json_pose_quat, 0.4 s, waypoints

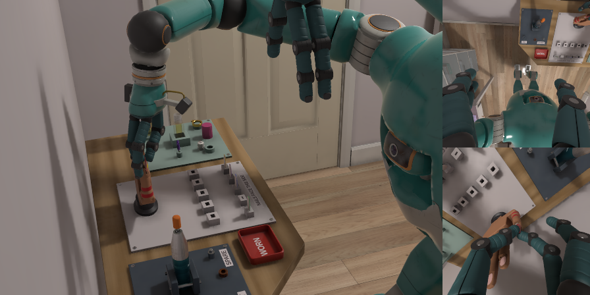R 586 -159 946, 12 3 -99, 58 81 9, 18, tips 0 -3 143, 12 57 147, -12 8 144. L 417 139 1208, 0 0 -100, 0 -100 0, 126, tips 0 75 145, 12 -74 147, -12 -74 147. Base. Camera 668 794 1484, -20 -85 -49, -97 25 -5
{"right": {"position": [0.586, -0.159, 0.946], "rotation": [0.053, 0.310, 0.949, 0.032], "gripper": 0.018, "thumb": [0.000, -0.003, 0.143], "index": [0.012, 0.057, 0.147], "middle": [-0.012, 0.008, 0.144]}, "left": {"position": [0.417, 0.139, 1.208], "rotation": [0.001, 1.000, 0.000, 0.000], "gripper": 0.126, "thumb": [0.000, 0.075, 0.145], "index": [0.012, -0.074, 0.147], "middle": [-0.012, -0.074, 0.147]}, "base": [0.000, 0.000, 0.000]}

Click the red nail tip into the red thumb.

{"right": {"position": [0.589, -0.157, 0.943], "gripper": 0.003, "thumb": [0.000, -0.002, 0.141], "index": [0.012, 0.057, 0.146], "middle": [-0.012, -0.004, 0.141]}}
